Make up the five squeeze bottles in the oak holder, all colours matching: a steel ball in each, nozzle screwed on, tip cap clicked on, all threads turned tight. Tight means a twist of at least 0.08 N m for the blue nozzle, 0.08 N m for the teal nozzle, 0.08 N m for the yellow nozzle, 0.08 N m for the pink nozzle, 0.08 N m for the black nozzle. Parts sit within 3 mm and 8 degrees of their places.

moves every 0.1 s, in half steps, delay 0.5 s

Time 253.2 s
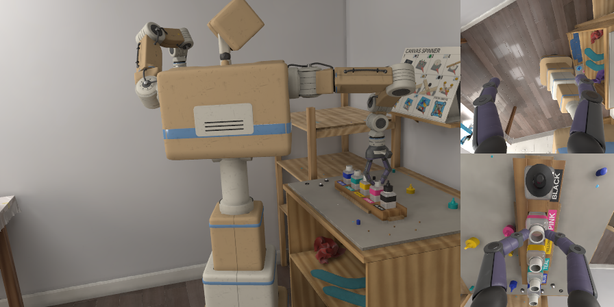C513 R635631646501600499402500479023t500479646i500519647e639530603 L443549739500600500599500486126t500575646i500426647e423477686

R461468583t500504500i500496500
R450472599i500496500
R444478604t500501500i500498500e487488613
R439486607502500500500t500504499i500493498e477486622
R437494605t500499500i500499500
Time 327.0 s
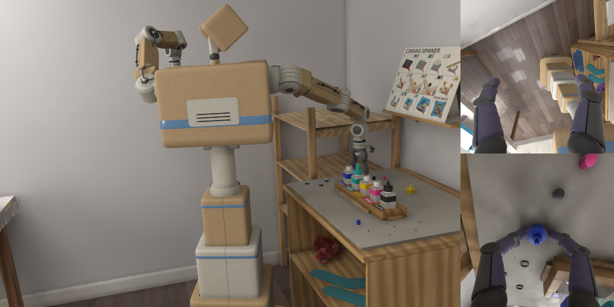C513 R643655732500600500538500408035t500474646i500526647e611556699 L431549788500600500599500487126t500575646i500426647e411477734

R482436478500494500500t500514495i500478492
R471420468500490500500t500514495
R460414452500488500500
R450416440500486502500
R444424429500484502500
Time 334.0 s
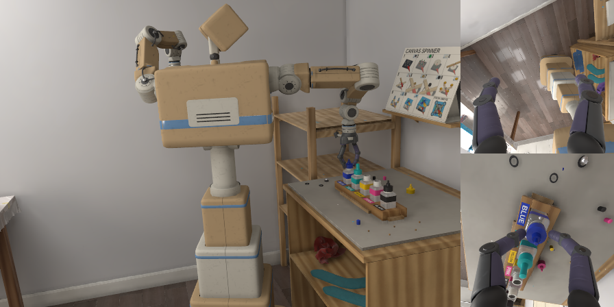C513 R624629704500600500585500553038t500473646i500527646e628530659 L431549788500600500599500487126t500575646i500426647e411477734

R498496498500392500500
R496496497500390500500
R496498497500388500500
R496498497500392500500
R498496500500392500500
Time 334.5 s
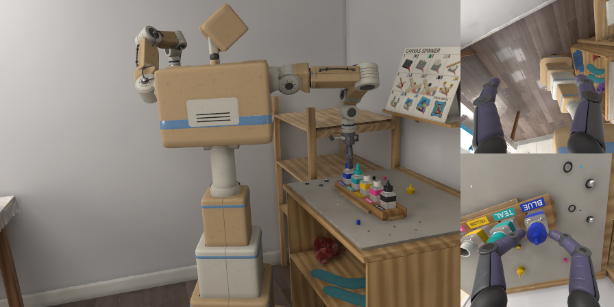C513 R624629704500600500504500600040t500471646i500528646e628530659 L431549788500600500599500487126t500575646i500426647e411477734

R498496500500390500500
R496496497500390500500
R496496497500390500500
R498496498500390498500
R498496498500390500500
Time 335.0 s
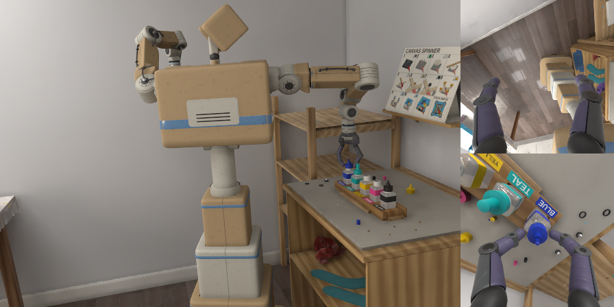C513 R623629704500600500418500557040t500471646i500528646e628530659 L431549788500600500599500487126t500575646i500426647e411477734

R498496498500388500500
R496496497500388500500
R496496497500392500500
R498496498500390500500
R498496498500392500500
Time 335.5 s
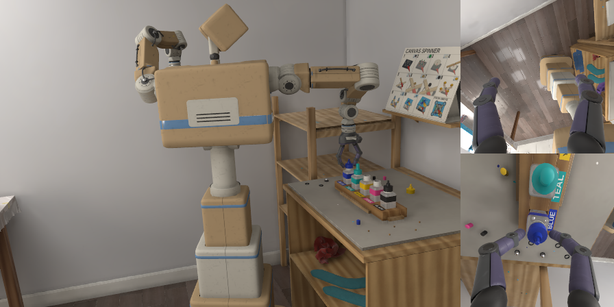C513 R623629704500600500408500462040t500471646i500528646e628530659 L431549788500600500599500487126t500575646i500426647e411477734

R496496497502390500500
R496498497502390500500
R498498498500412500500t500504500i500495500
R498498500500454500500
Rt500504500
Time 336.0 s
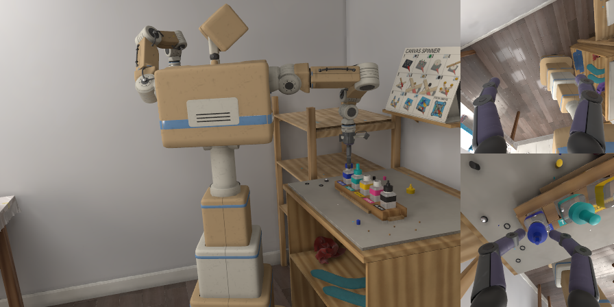C513 R623628704500600499483499401040t500471646i500528646e628530659 L431549788500600500599500487126t500575646i500426647e411477734

R496498497500498500500t500504500i500495500
Rt500504500i500499500
R498498498t500501500i500497499
Rt500506498i500489496
Rt500511496i500481493
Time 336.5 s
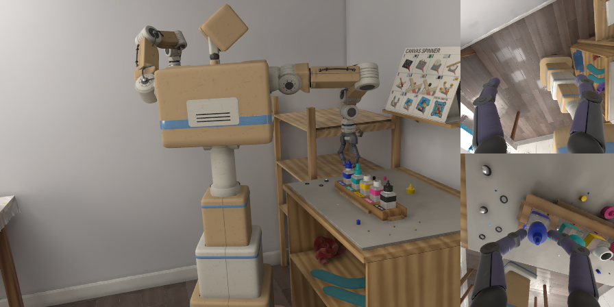C513 R623629704500600500551500414033t500475646i500525646e628530659 L431549788500600500599500487126t500575646i500426647e411477734

R498498498500520498500t500513495i500479492
R498496498500562498500t500514495
R496496497500596500500i500480493
R496496497500608500500t500513496
R498498498500610500500
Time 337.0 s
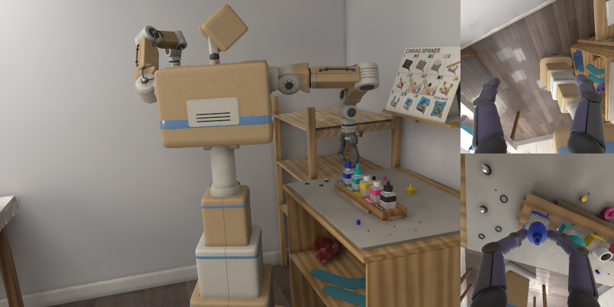C513 R623629704500600500552500414029t500477646i500523646e628530659 L431549788500600500599500487126t500575646i500426647e411477734

R498498498500608500500
R498496498500610498500
R498496498500610498500
R496498499500610500500
R496498499500610500500
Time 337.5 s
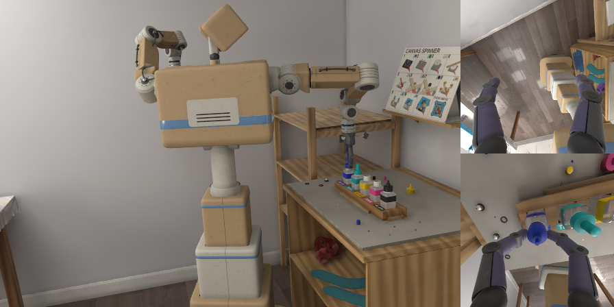C513 R623629704500600500486500401028t500477645i500522646e628530659 L431549788500600500599500487126t500575646i500426647e411477734

R498496498500612500500
R498496498500610500500
R498496498500608500500
R496498497500610500500
R498498498500610498500
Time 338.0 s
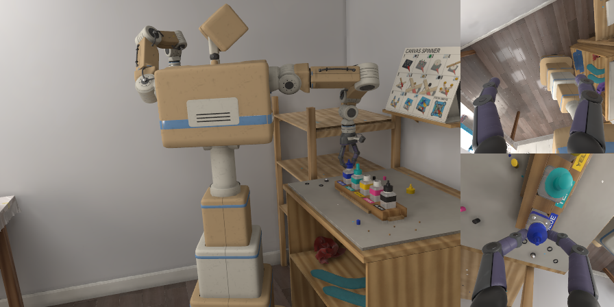C513 R623629704500600500409500459028t500477645i500522646e628530659 L431549788500600500599500487126t500575646i500426647e411477734

R498496498500610498500
R496496497500612500500
R496496497502610500500
R498498498502608500500
R498498498500612500500
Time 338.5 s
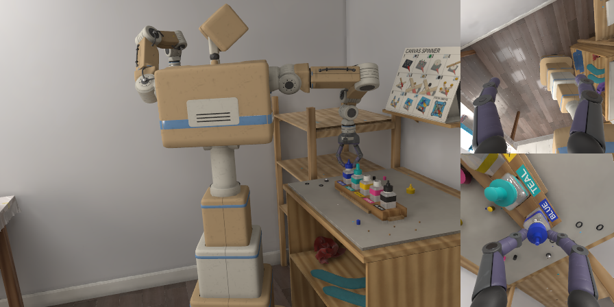C513 R623629704500600500416500554028t500477645i500522646e628530659 L431549788500600500599500487126t500575646i500426647e411477734

R498496500500610500500
R498496500500610500500
R498498498500610500500
R496498497500608498500
R496496497500588498500t500507498i500489497
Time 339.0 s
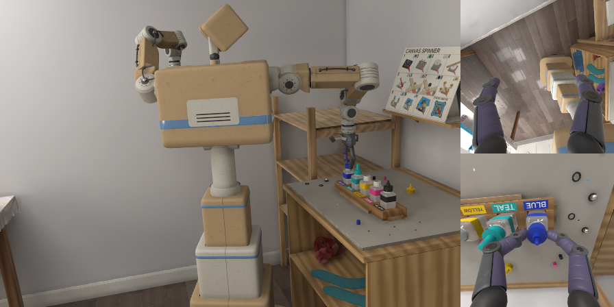C513 R623629704500600500501500600028t500477645i500522646e628530659 L431549788500600500599500487126t500575646i500426647e411477734

R498494498500546500500t500501500i500499500
R498494498500514500500t500498500i500502500
Rt500496500i500504500
hold
hold
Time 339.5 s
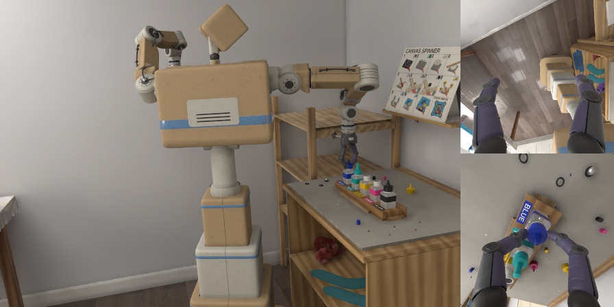C513 R623629704500600500584500554028t500477645i500522646e628531659 L431549788500600500599500487126t500575646i500426647e411477734

Rt500498500i500502500
R498496498502480500500i500502500
R498496498502438500500
R496498497500404500500t500499500
R496498497500392500500
R498496500500392500500
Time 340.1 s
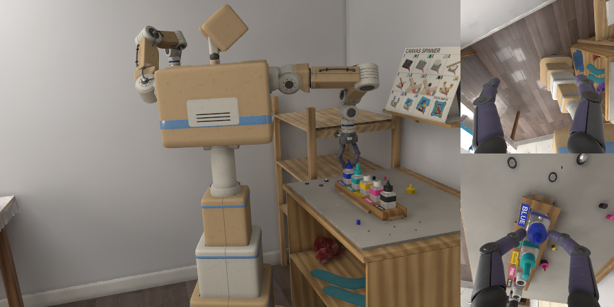C513 R623629704500600499590500543036t500473646i500526646e628530659 L431549788500600500599500487126t500575646i500426647e411477734

R498496498500390500500
R498496498500390500500
R498496498500390500500
R498496498500390500500
R496498497500390500500
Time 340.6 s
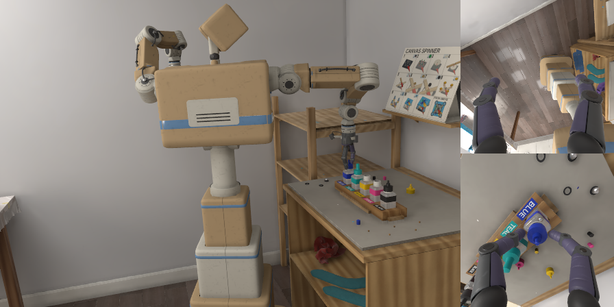C513 R623629704500600500551500586040t500471646i500528646e628530659 L431549788500600500599500487126t500575646i500426647e411477734

R496498497500390500500
R498496500500392500500
R498496500500390500500
R498496498500390500500
R499498496500388498500
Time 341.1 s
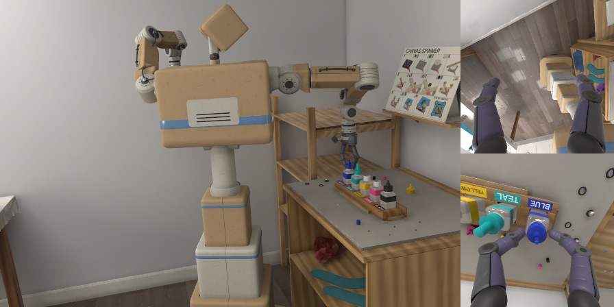C513 R623629704500600500454500589040t500471646i500528646e628530659 L431549788500600500599500487126t500575646i500426647e411477734

R498498498500390498500
R496496497500390500500
R496496497500390500500
R498496498500390500500
R498496498500392500500
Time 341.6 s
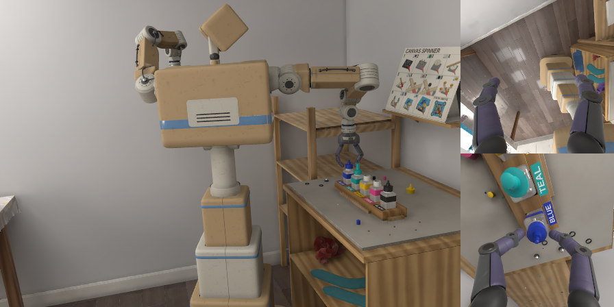C513 R623629704500600499400500509040t500471646i500528646e628531659 L431549788500600500599500487126t500575646i500426647e411477734

R498496498500390500500
R498498498500390500500
R498498500500388500500
R496496497500390500500
R498496498500408500500t500504500i500496500
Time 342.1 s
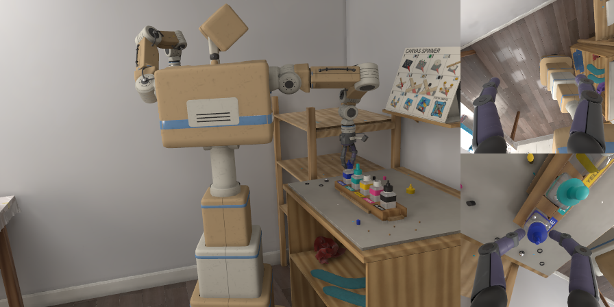C513 R623629704500600500438500421040t500471646i500528646e628530659 L431549788500600500599500487126t500575646i500426647e411477734

R498498498500450500500
Rt500505500
Rt500504500i500496500
R496498497t500504500i500496500
Rt500501500i500498500
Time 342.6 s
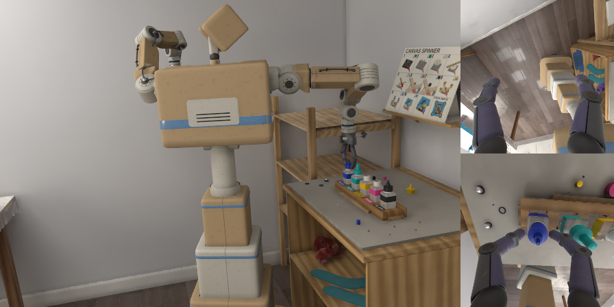C513 R623629704500600500533500406040t500471646i500528646e628530659 L431549788500600500599500487126t500575646i500426647e411477734

Rt500506498i500490497
R498498498500520500500t500511496i500482494
R498498498500562500500t500514495i500479492
R498498498500596500500t500514495i500479493
R498496498500606500500
R498496498500610498500i500480493
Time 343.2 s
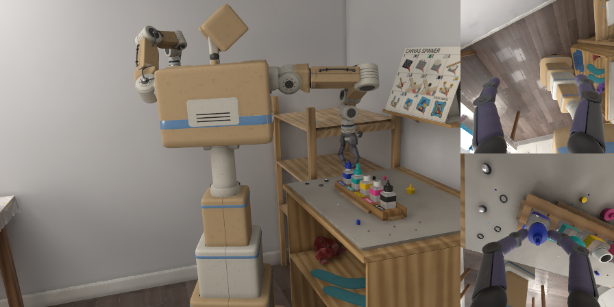C513 R623629704500600500553499415031t500477646i500524647e628531659 L431549788500600500599500487126t500575646i500426647e411477734

R498498498500610498500
R496498497502610500500
R496496499502610500500
R498496500500612500500
R498498498500612500500
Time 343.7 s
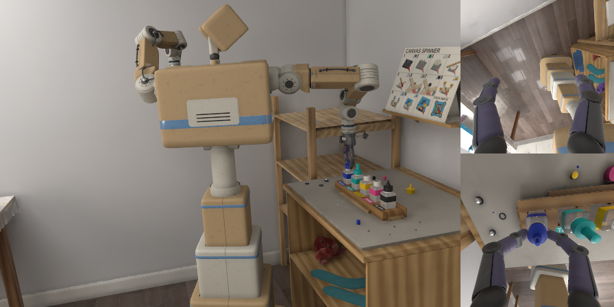C513 R623629704500600499497499400028t500478645i500522646e628531659 L431549788500600500599500487126t500575646i500426647e411477734

R498498498500610500500
R498496498500610500500
R496498497500612500500
R496498497500610500500
R498498498500610500500
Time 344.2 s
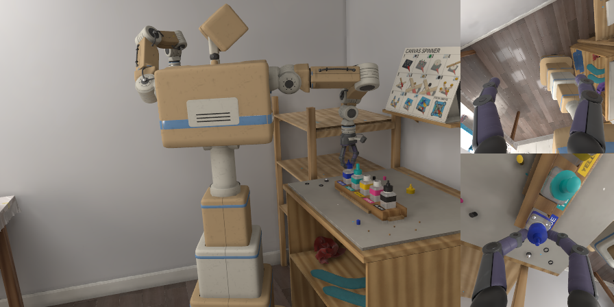C513 R623630704500600500414500449028t500478645i500522646e628531659 L431549788500600500599500487126t500575646i500426647e411477734

R498498498500608500500
R498496498500608500500
R498496498500610500500
R498498498500610500500
R496498497500610500500
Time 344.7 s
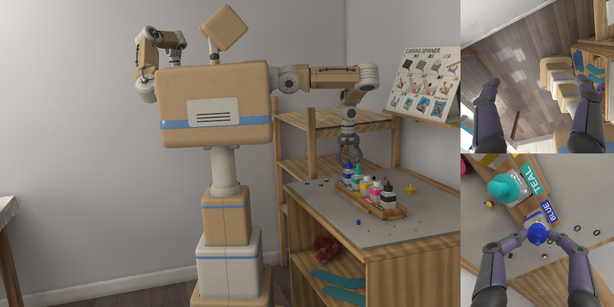C513 R623630704500600500411500546028t500478645i500522646e628531659 L431549788500600500599500487126t500575646i500426647e411477734

R498496498500608498500
R498496498500610498500
R498498498500610500500
R496498497502610500500
R496496497500592500500t500508498i500489497
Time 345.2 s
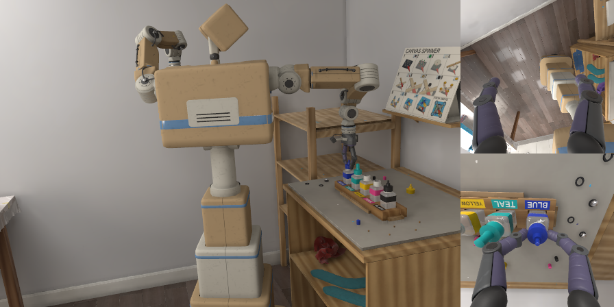C513 R623630704500600500491500600028t500478645i500522646e628531659 L431549788500600500599500487126t500575646i500426647e411477734

R498494498500548500500t500501500i500499500
Rt500498500i500502500
Rt500496500i500504500
hold
hold
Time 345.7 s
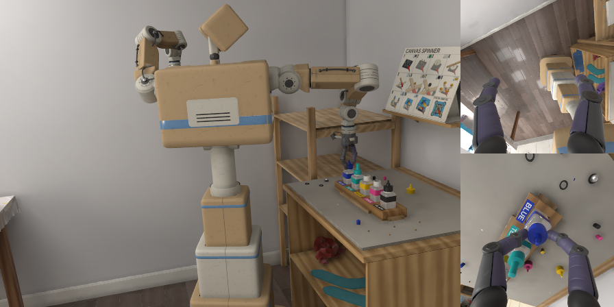C513 R623630704500600500579500562028t500478645i500522646e628531659 L431549788500600500599500487126t500575646i500426647e411477734

Rt500498500
R498496498500480500500i500501500
R498496498500438500500i500502500
R496496497500404500500t500499500
R496496497500392500500
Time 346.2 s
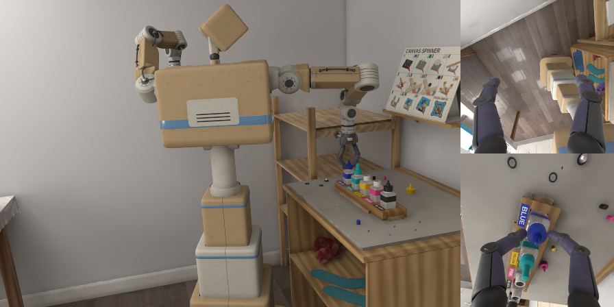C513 R623630704500600500590500544036t500473646i500526646e628531659 L431549788500600500599500487126t500575646i500426647e411477734

R498498498500390500500
R498498500500390500500
R498496498500390500500
R498496498500390500500
R496496497500390500500
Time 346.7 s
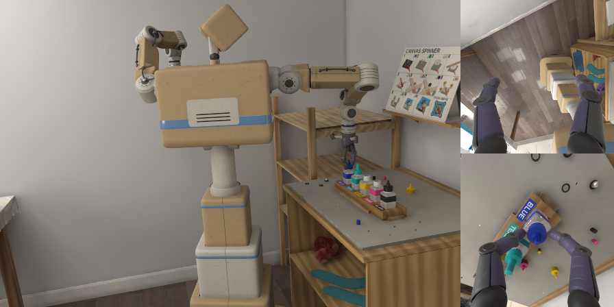C513 R623630704500600500558500581040t500472646i500528646e628531659 L431549788500600500599500487126t500575646i500426647e411477734

R496496497500388500500
R498496498500388500500
R498498498500388500500
R498498498500388500500
R498496498500390500500
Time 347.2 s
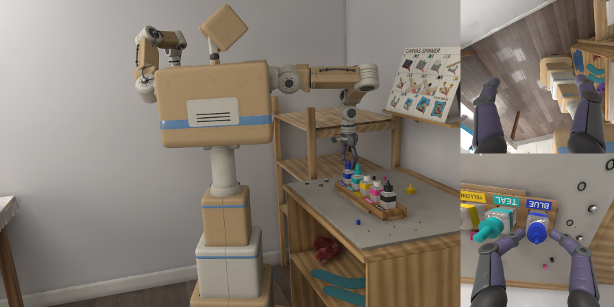C513 R623630704500600499462500592041t500471646i500529646e628531659 L431549788500600500599500487126t500575646i500426647e411477734

R498496498500388500500
R496496497500388500500
R496496497500390500500
R498496498500388500500
R498498498500388500500
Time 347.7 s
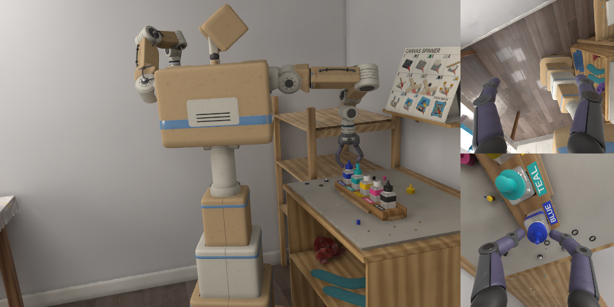C513 R623630704500600500401500516041t500471646i500529646e628531659 L431549788500600500599500487126t500575646i500426647e411477734

R498498498500388500500
R498496498502390500500
R498496498502386500500
R496496497500388500500
R496498497500390500500
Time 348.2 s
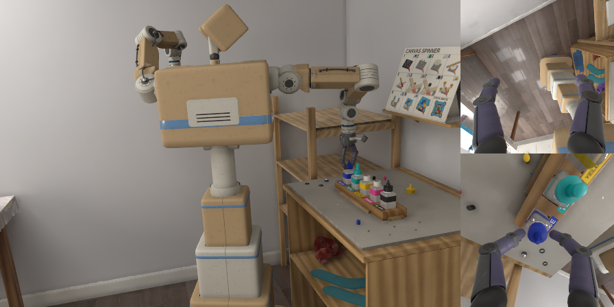C513 R623629704500600499435500424041t500471646i500529646e628531659 L431549788500600500599500487126t500575646i500426647e411477734

R498498498500410500500t500505500i500496500
R498498498500454500500
R498498498i500496500
Rt500504500i500496500
R498498498500500498500t500505500i500496500
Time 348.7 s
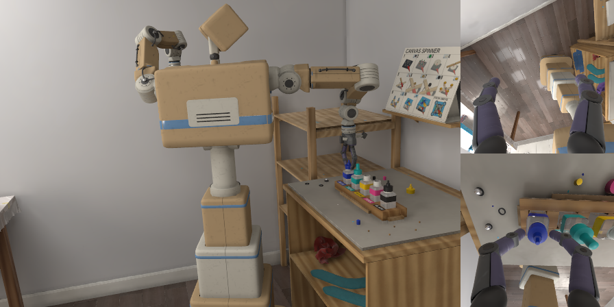C513 R623630704500600500530500405041t500471646i500529646e628531659 L431549788500600500599500487126t500575646i500426647e411477734

Rt500499500i500499500
Rt500504498i500493498
R496498497500520500500t500509496i500485495
R496498497500560500500t500515495i500479493
R498496498500590500500
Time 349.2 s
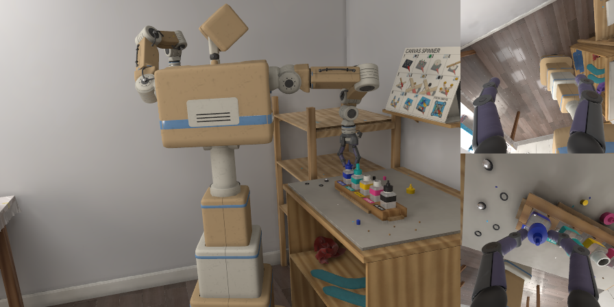C513 R623630704500600500558500418031t500476646i500525646e628531659 L431549788500600500599500487126t500575646i500426647e411477734

R498496498502602500500
R498496498502606500500
R496496497500606500500
R496496497500606500500
R498496498500604500500
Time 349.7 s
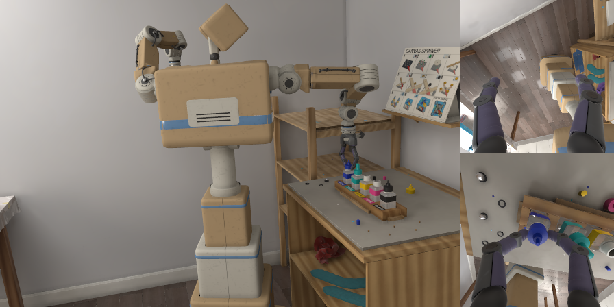C513 R623630704500600500533499406028t500478645i500523646e628531659 L431549788500600500599500487126t500575646i500426647e411477734

R498498498500604500500
R498498498500604500500
R498496498500604500500
R498496498500606500500
R498498498500606500500
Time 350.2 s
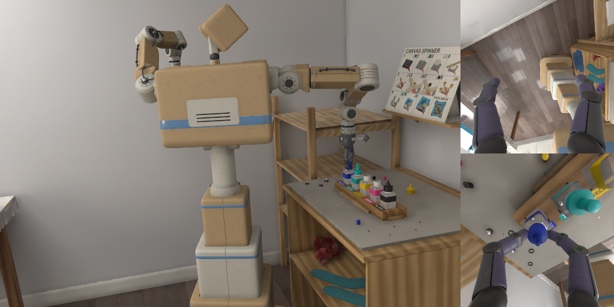C513 R623630704500600500442500419028t500478645i500523646e628531659 L431549788500600500599500487126t500575646i500426647e411477734

R496498497500604500500
R496496497500604500500
R498496498500604500500
R498498498500606500500
R498498498500606500500
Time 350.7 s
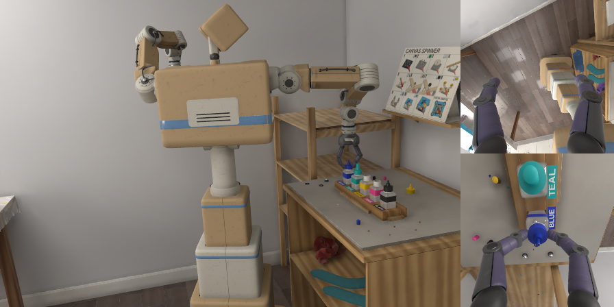C513 R623630704500600500400500501028t500478645i500523646e628531659 L431549788500600500599500487126t500575646i500426647e411477734

R498496498500602500500
R498496498500606500500
R496498497500604500500
R496498499500604500500
R498496500500606500500
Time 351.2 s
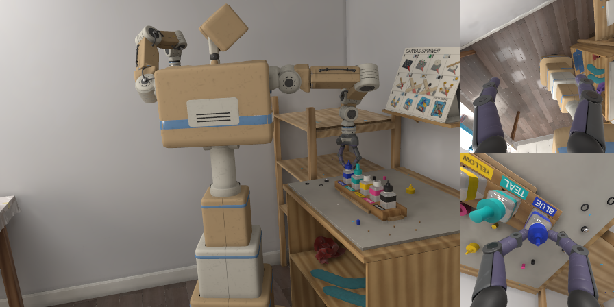C513 R623630704500600500443500582028t500478645i500523646e628531659 L431549788500600500599500487126t500575646i500426647e411477734

R498496498500606500500
R498498498500592498500
R498496498500570498500
R498496498500544500500
R498498498500520500500
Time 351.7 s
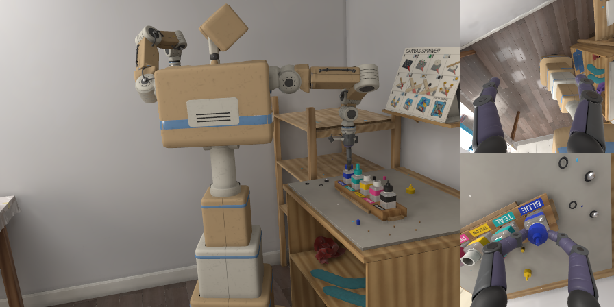C513 R623630704500600500534500594028t500478645i500523646e628531659 L431549788500600500599500487126t500575646i500426647e411477734

hold
hold
hold
hold
hold
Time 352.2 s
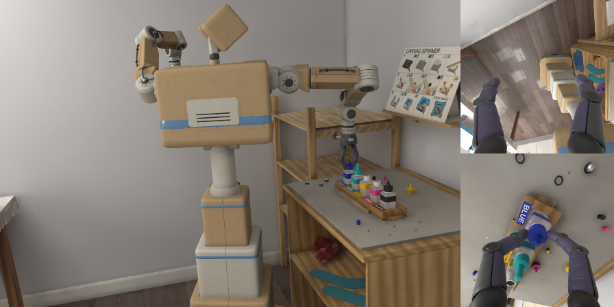C513 R623630704500600499583500556028t500478645i500523646e628532659 L431549788500600500599500487126t500575646i500426647e411477734

R498494498t500507498i500489497
Rt500501500i500499500
Rt500498500i500502500
R496494499500500500500t500496500i500504500
R490488510500492500500i500504500
R483484525500478500500
R475486546502456500500t500498500
